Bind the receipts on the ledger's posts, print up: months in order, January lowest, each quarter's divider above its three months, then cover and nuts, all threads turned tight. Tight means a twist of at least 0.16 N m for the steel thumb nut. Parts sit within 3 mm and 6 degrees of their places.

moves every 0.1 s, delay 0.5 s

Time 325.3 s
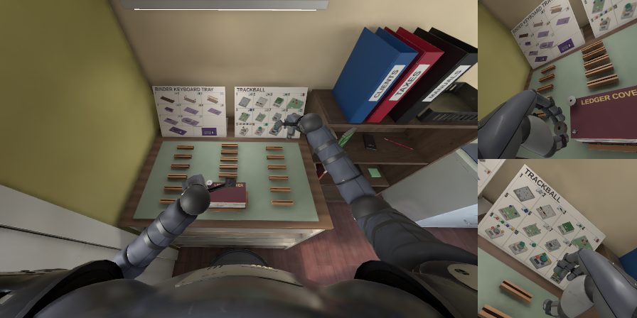C553 R559634390500599517502483599048t515515625i521578625m504578625r487579622l472581609e591607285 L467641315500600500540500409020t515472624i524440625m506436626r490460564l478461558e417626248 E500554

L506514500t500496500r500499498l501499498
L502510500
L500507500t500497499m500502499
L499505500t500498499i499501500
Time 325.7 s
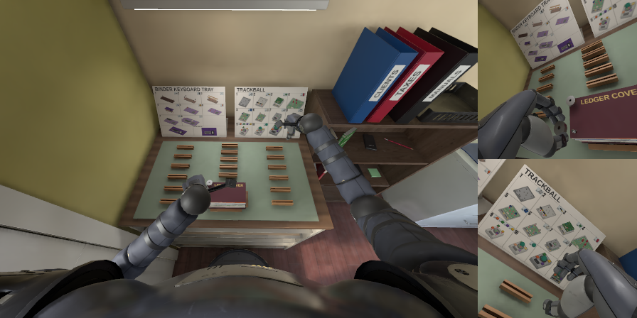C553 R559634390500599517502483599048t515515625i521578625m504578625r487579622l472581609e591607285 L467642315500600500540500408018t515471624i524440625m506436625r490460563l479460557e418626248 E500554

L499505499r500500501l500501501
L500505499t500499500m500501500
L500505500r500501502l500501502
L500503500501501500500i501500500
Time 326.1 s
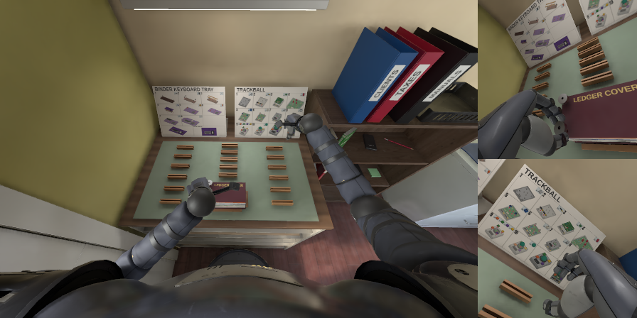C553 R559634390500599517502483599048t515515625i521578625m504578625r487579622l472581609e591607285 L469647315500600500540500408018t515471625i524440625m506436625r490459561l479460555e419626246 E500554

L499501500501507500500r500500502
L499500500500516500500e477491503
L499500500500526500500r500500501l500500501
L499500501500533500500
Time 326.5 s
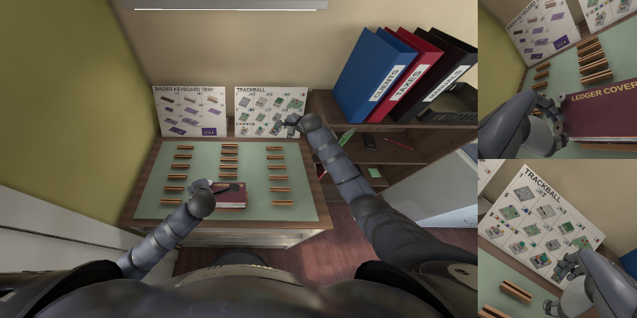C553 R559634390500599517502483599048t515515625i521578625m504578625r487579622l472581609e591607285 L469649315500600500540500408020t515473624i523440625m507436625r490459562l479460556e418626245 E500554

L498500501500536500500
L498500500500534500500r500500501
L498500501500521500500t498498499
L499500501500508499500i499500500
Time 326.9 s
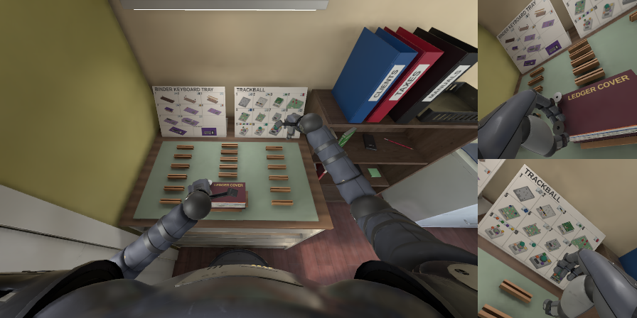C553 R559634390500599517502483598048t515515625i521578625m504578625r487579622l472581609e590607286 L469650315500600500524500403020t516473625i524440625m506437625r490459564l479461557e413624245 E500554

hold
hold
Lt498495499i500501499m500501499r500500499
Li500502499r500500498l501500499e508507492
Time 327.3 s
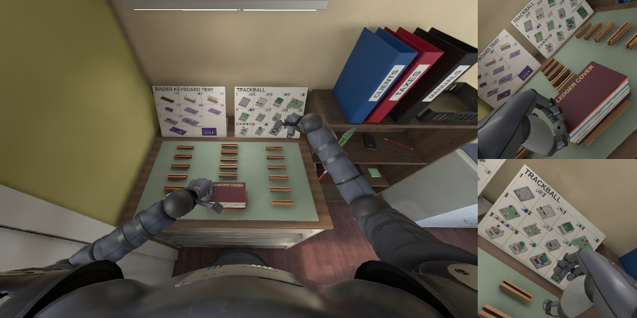C553 R559634390500599517502483598048t515515625i521578625m504578625r487579622l472581609e591607286 L469650315499600500475500403020t517473625i524439625m506437625r490460564l478461558e397615249 E500554

Lt498494499m500502499l501500498e520516480
L500499501t499491499i500502500m500502500r500500497e527519474
Lt499490498i499503500m500503500r500500497l500500498e531518473
L500500501l500500498e534517473
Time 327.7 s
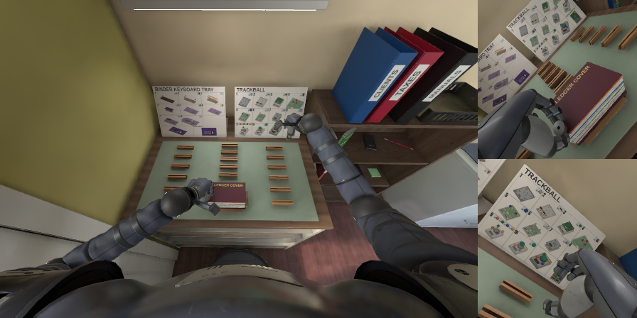C553 R559634390500599517502483599048t515515625i521578625m504578625r487579622l472581609e591607285 L469650315500600500472500404021t517474624i523439625m506437625r490460565l478461558e394613249 E500554

Lt498493498i500502499m500501499r500499497l500499498e537516474
Lt498495498i500501499r500499498e539514476
Lt498495499r500499500e540511478
Lt498496499i500499500m500499500l500500501e528507486
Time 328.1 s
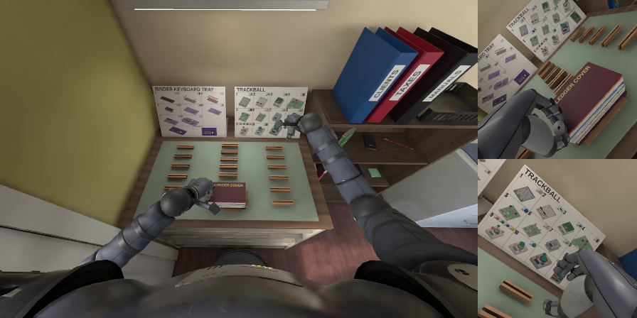C553 R559634390500599517502483598048t515515625i521578625m504578625r487579622l472581609e591607286 L469650315501600500472500404019t517473625i524440625m506438625r490460562l479461556e401618242 E500554

Lr500500502l500500502
Lt499495499
L499500501t499494499i500501500m500501500
Lt499493499i500502500l501500500
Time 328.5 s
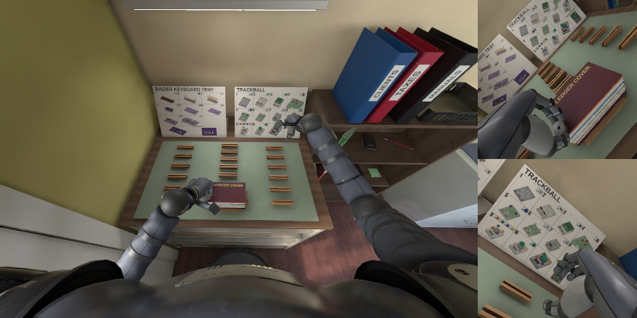C553 R559634390500599517502483599048t515515625i521578625m504578625r487579622l472581609e591607286 L469650315501600500472500404019t517473624i524440625m507439624r490459559l479460554e416625230 E500554

hold
Lt498498499i500497500m500497500r500500501
Lt498506500i500488501m500489501r500500502l500501502
Lt498511499i500483500m500485500l500502503
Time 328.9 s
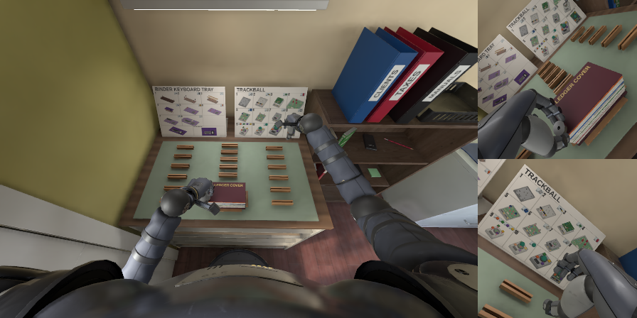C553 R559634390500599517502483599048t515515625i521578625m504578625r487579622l472581609e591607286 L469650315500600500472500404020t517474625i524439625m507438625r490459561l478460556e424627227 E500554

Lt498511500i500486500m500487500r500500502
Lr500500502l500500502
Lt500503500
Lr500500502
Lr500501501
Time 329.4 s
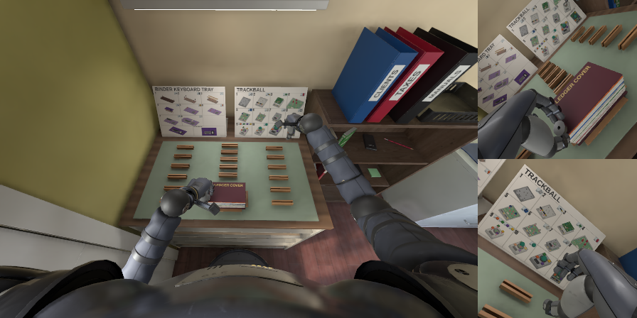C553 R559634390500599517502483598048t515515625i521578625m504578625r487579622l472581609e591607285 L469650315500600500472500404029t516476625i524432626m507431625r490459563l479460557e424627227 E500554

hold
L500499500m499498501
L500492500
R499500499500499500500 L499483502500499501500
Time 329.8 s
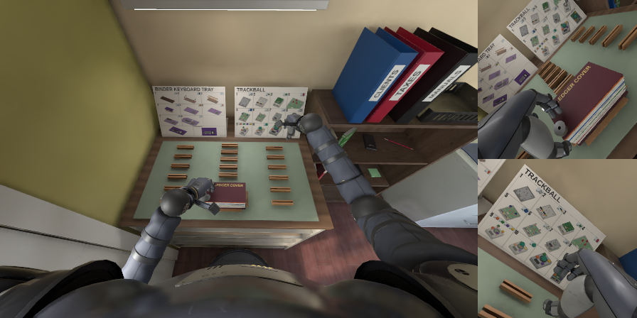C553 R559634390500599517502483599048t515515625i521578625m504578625r487579622l472581609e591607285 L469650315500600500472500404048t515485624i524422626m507422625r490459565l479461559e423627227 E500554

R495500495500497500500 L493475510501497500500m500501500
R488501488499494499500 L486472521501496500500
R478502479498490498500 L478480532502496500500
R470502472498486498500 L472492540502496500500
R466502467498484498500 L469497543503496499500
R465502465497483498500 L468497544503496499500
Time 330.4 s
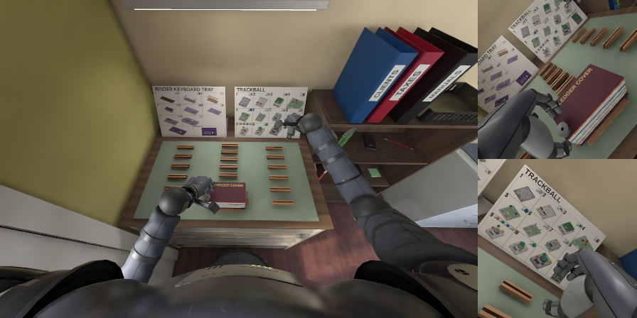C553 R559634390500599517502483599048t515515625i521578625m504578625r487579622l472581609e591607285 L469646316500600500473500404049t515485624i524422626m506420626r490460566l479461559e424627229 E500554

R465502466497482498500 L469497544503496500500
R466502467497482498500 L470497544504496500500
R466502468497482498500 L470497544504496500500
R467502468497482498500 L469497544503496500500
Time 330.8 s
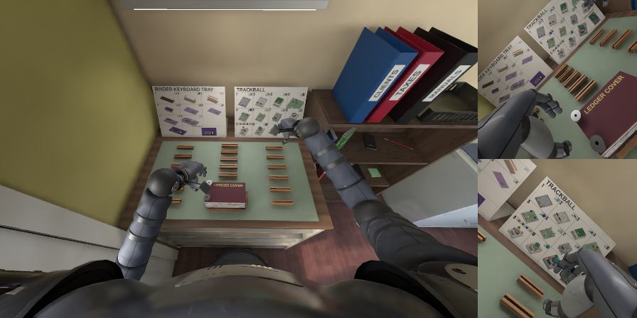C553 R550635381500599515487485598048t515515625i521578625m504578625r487579622l472581609e592609282 L460638329500600503479503402048t515485624i524422626m506421626r490460566l479461559e422628241 E500554

R467502468497482498500e500499502 L469498543503496500500
R467502469497483498500 L469498543504496500500
R468502469497483498500 L470497543504496500500
R467502469497482498500 L470497543503496500500
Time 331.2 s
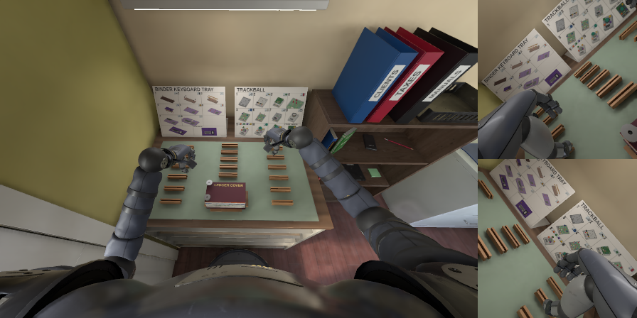C553 R535636366500599512461489591048t515515625i521578625m504578625r487579622l472581609e594610278 L447637349501600507485507401048t515485624i524422626m506422626r490460566l479461559e419625254 E500554

R467502469498482498500 L470498542503496500500
R467502468498483498500 L472498540504496500500
R467502468497483498500 L480498530503497500500
R467501468497482498500 L488499518
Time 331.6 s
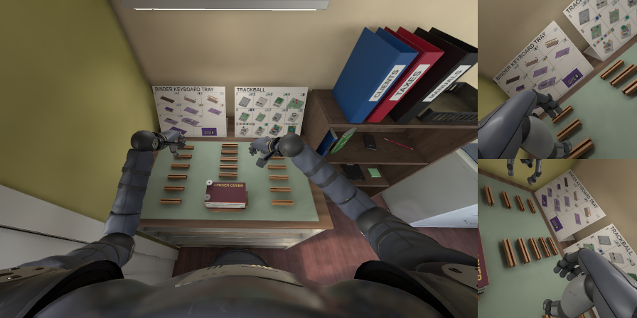C553 R520637352501600508437495578048t515515625i521578625m504578625r487579622l472581609e593610279 L433636368501599512491512401048t515485624i524422626m506422626r490460566l479461559e416621267 E500554

R467501467497482498500 L495500508501499500500
R466502467497483498500 L499499502
R465502466497483497500
R465502466497483497500
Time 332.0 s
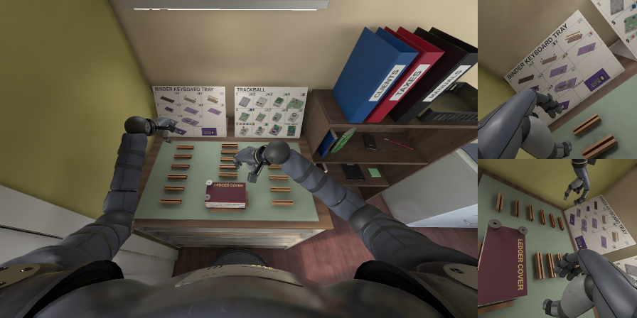C553 R505638337503600505419500558048t515515625i521578625m504578625r487579622l472581609e589611281 L420634387501599516497516401048t515485624i524422626m506422626r490460566l479461559e415614280 E500554

R465502467497483498500 L500501500
R468502469498484499500
R476501476499488499500
R485501485499493499500
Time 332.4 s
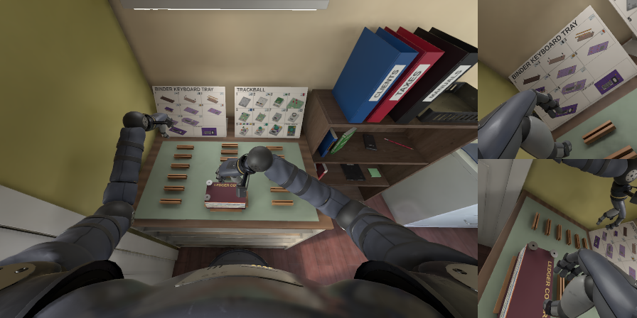C553 R491638323506600502406505534048t515515625i521578625m504578625r487579622l472581609e580612285 L417634392501599517498517401048t515485624i524422626m506422626r490460566l479461559e415611284 E500554

R493500493499497500500
R498500497
hold
hold
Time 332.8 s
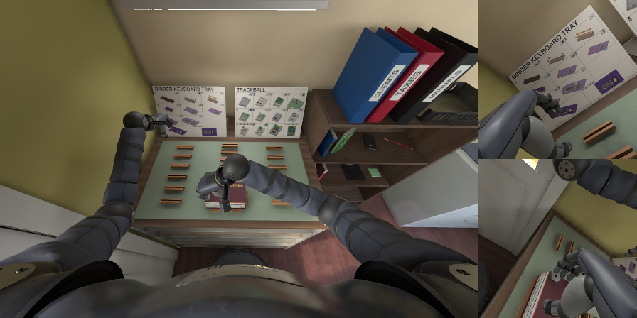C553 R476639308509600500401509509048t515515625i521578625m504578625r487579622l472581609e568613288 L417634392501598517498517402048t515485624i524422626m506422626r490460566l479461559e415611283 E500554

hold
hold
Rt500499500i500501500
Rt500493501i500508502m500505501r500501500
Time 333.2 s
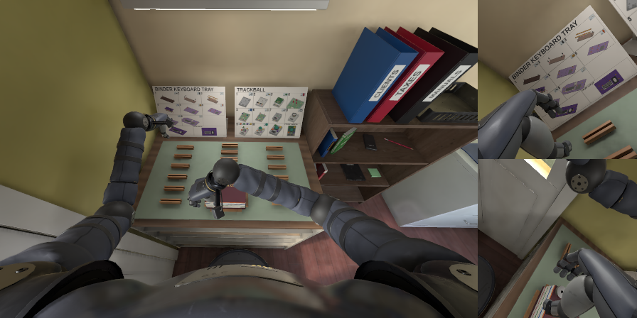C553 R471640304510599500401510502048t515515625i521578625m504578625r487579622l472581609e564613289 L417634392501598517498517402048t515485624i524422626m506422626r490460566l479461559e415611283 E500554

Rt500484500i500516501m500514501r500509501l500504500
Rt500477499i500523499m500522501r500515501l500509499
Rt500479497i500516498m500522499r500523500l500518495
Rt500487498i500511498r500518499l500518494
Rr500512499
Rl500505497
Rm500501500l500502499
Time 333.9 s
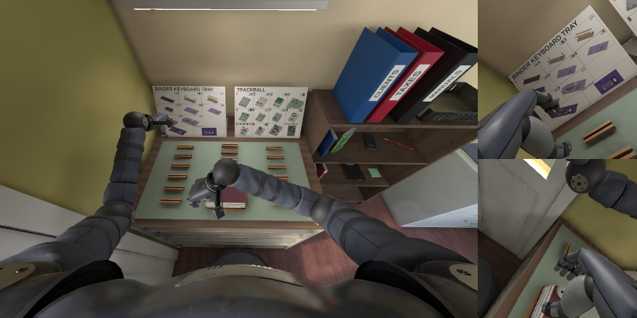C553 R471640304510600500401510502062t515509625i521587627m504584626r487582622l472582609e564613289 L417634392501598517498517402048t515485624i524422626m506422626r490460566l479461559e415611283 E500554

R500503498t500508501i500492500m500491500r500491500l500495503
R501509494t500516501i500488500m500488500r500488500l500490505
R502513494t500515501i500488500m500488500r500489500l500491504
R502513497t500513500i500488500m500488500r500489500l501490504
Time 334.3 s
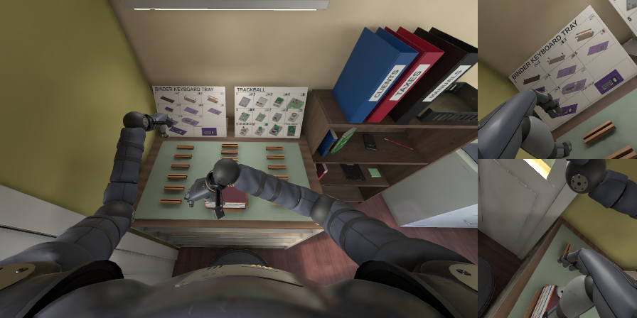C553 R471640304510600500401510502096t515488623i521605625m504605625r487605622l472603603e564613289 L417634392501598517498517402048t515485624i524422626m506422626r490460566l479461559e415611283 E500554

R502512499t500513500i500487500m500488500r500489500l500488502
R502511500t500507500i500489500m500488500r500489500l500495501
R502509500t500505500i500495500m500495500r500490500l500497499
R503507500t500503500i500498500m500495500r500495500l500498499
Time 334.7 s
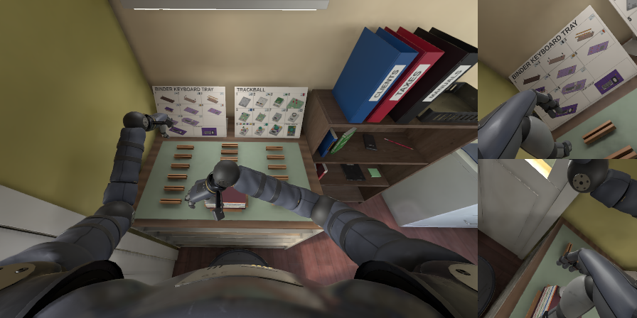C553 R471642303510599500401510502086t515496624i521596625m504598625r487599622l472599605e564614288 L417634392501598517498517402048t515485624i524422626m506422626r490460566l479461559e415611283 E500554

R502504500t500504500i500498500m500499500r500497500l500496500
R502502500t500514498i500492499m500496499
Rt500503500i500498500m500499500l500499500
R501500500t500498500i500502500m500499500
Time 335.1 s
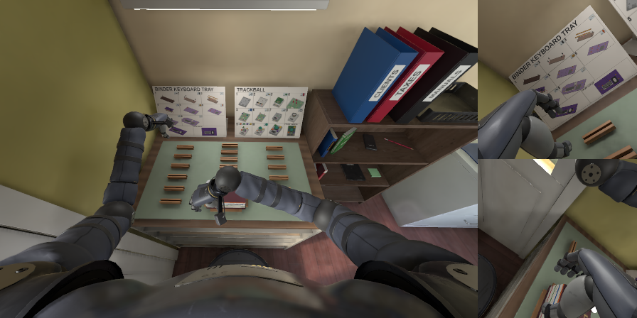C553 R472647302510600500401510502055t515512624i521581625m504583625r487585622l473584610e566615286 L417634392501598517498517402048t515485624i524422626m506422626r490460566l479461559e415611283 E500554

R501500509
R501500525
R500499537
R502500544
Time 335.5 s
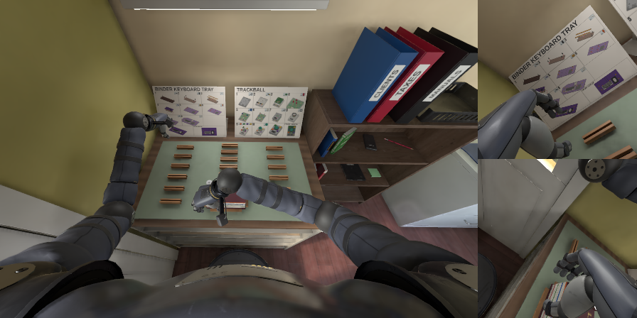C553 R473649302510599500401510502046t515517624i521577625m504579625r487580622l473581609e567616285 L417634392501598517498517402048t515485624i524422626m506422626r490460566l479461559e415611284 E500554

R501501539m499498500r500497499
R499501527i499497500
R495500509
R489499491
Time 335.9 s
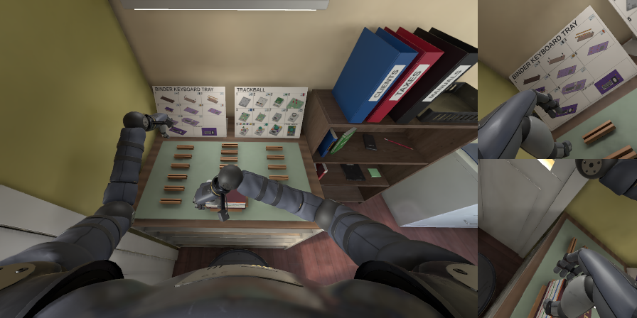C553 R473649307510600500400510502047t515516624i521578625m504579625r488581622l473581609e567615287 L417634393501598517498517402048t515485624i524422626m506422626r490460566l479461559e415611284 E500554

R488499479
R493500475r500500501
R504500470
R514500460
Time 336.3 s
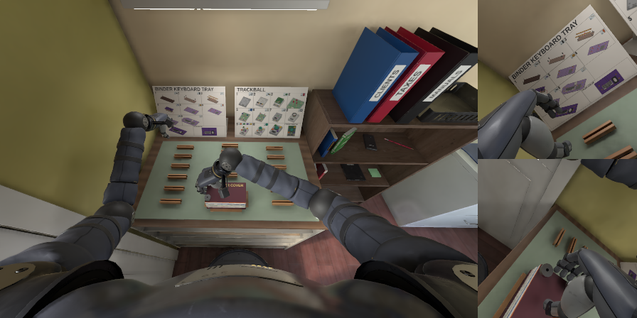C554 R473649322510600499401510502048t515516624i521579625m504579625r488579621l473581609e564610292 L417634392500599517498517402048t515485624i524422626m506422626r490460566l479461559e415611283 E500554

R515500477
R508500516
R502500546
R501501558r499496499
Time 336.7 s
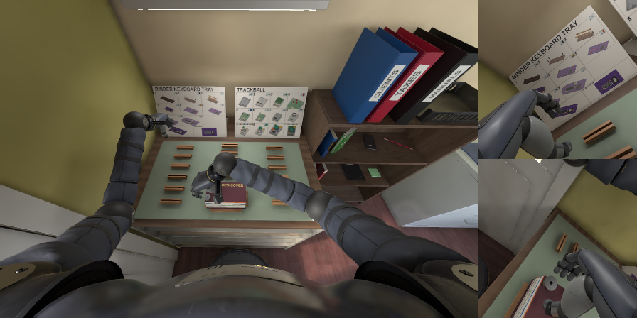C553 R469649315510600500401510502048t515515624i521578625m504578625r488578621l473581609e562612291 L417634392501598517498517402048t515485624i524422626m506422626r490460566l479461559e415611284 E500554

R503501560
R503500558 L502500501
R502499547
R499500531
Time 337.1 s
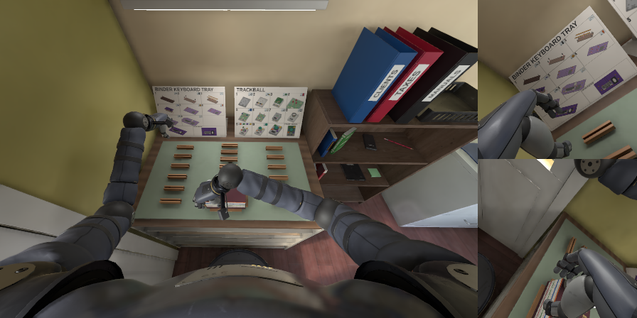C553 R473649309509600500400509502048t515515624i521578625m504578625r489583622l473581609e566614288 L417634393500598518498518402048t515485624i524422626m506422626r490460566l479461559e414611284 E500554

R493500510
R488500492 L499500500
R488500474
R493499458
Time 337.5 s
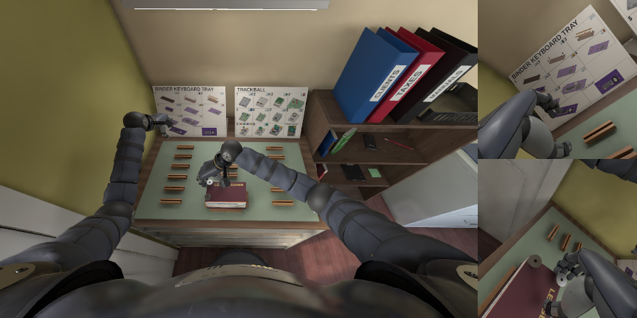C553 R474649332510600499400510501050t515515624i522581625m504581626r488579621l473581609e562607296 L417634392501599517498517402048t515485624i524422626m506422626r490460566l479461559e415611283 E500554

R499499449
R500500447
R505500449
R512500451
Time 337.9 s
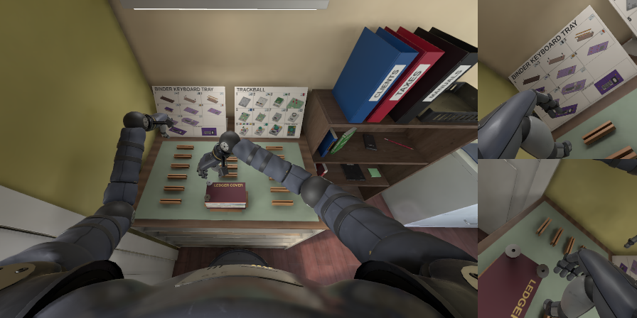C554 R471650338510599500401510502048t515515624i521578625m504579625r488579621l473581609e557605299 L417634392501599517498517402048t515485624i524422626m506422626r490460566l479461559e415611283 E500554

R513500475
R508500517
R503500547
R502501558
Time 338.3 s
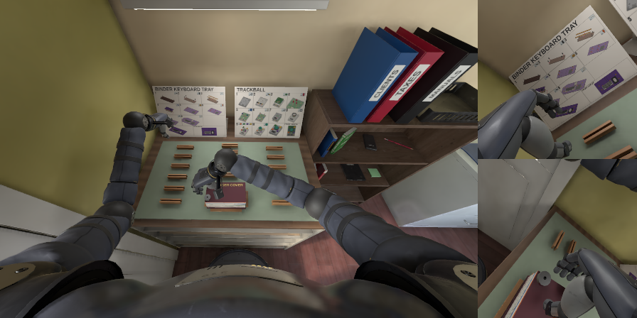C553 R469649318510600500401510502048t515515624i521578625m504579625r488579621l473581609e561611292 L417634393501598517498517402048t515485624i524422626m506422626r490460566l479461559e414611284 E500554

R503502560
R503500558 L502500501
R502499547
R499499531
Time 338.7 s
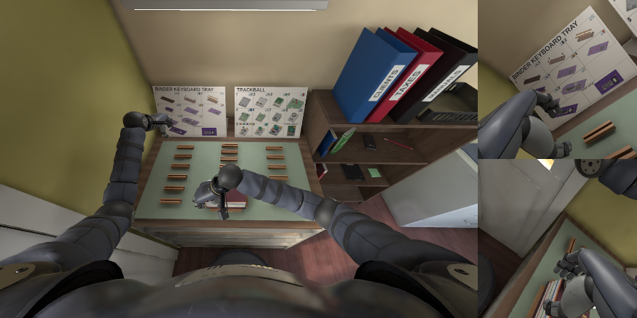C553 R473649309509600500400509502048t515515624i521578625m504579625r489582621l473581609e567614289 L417634393501598517498517402048t515485624i524422626m506422626r490460566l479461559e414611284 E500554

R493500511
R487500492 L499500499
R488500474 L499500499
R494499458
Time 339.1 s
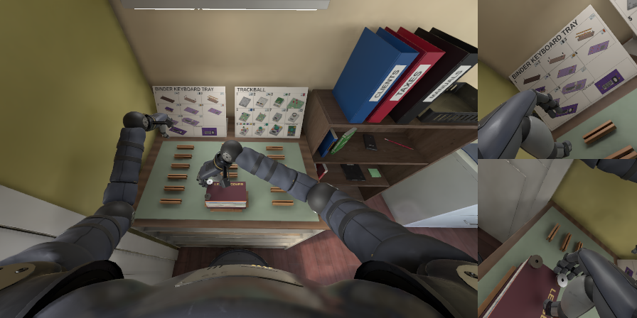C553 R474649332510600499401510501050t515515624i522580625m504581626r488579621l473581609e562607297 L417634392501599517498517402048t515485624i524422626m506422626r490460566l479461559e415611283 E500554

R499500449
R500500447
R504500449
R512500451
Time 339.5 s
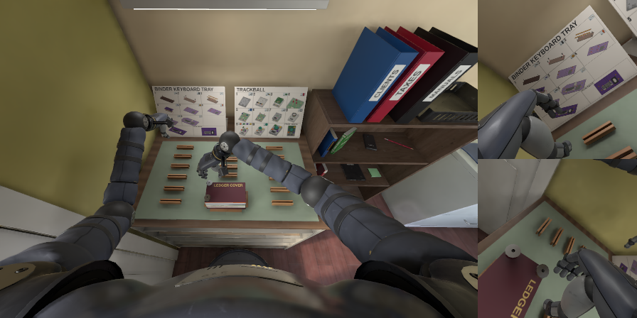C554 R471649338510599500401510502048t515515624i521578625m504579625r488579621l473581609e557605299 L417634392500599517498517402048t515485624i524422626m506422626r490460566l479461559e415611283 E500554

R514500475
R508500517
R503500547
R502501559r499497500
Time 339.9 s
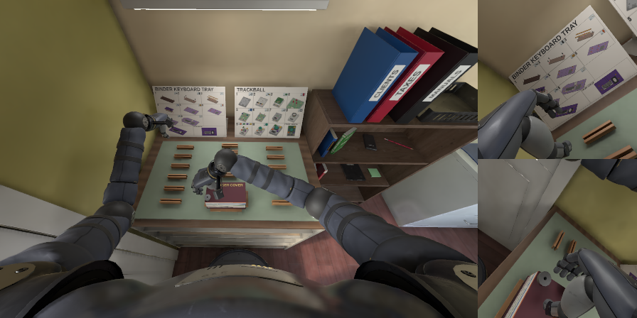C553 R469649318510600500401510502048t515515624i521578625m504579625r488579621l473581609e561611292 L417634392501598517498517402048t515485624i524422626m506422626r490460566l479461559e414611284 E500554

R502501560
R502500558 L502500501
R503500544
R503499522
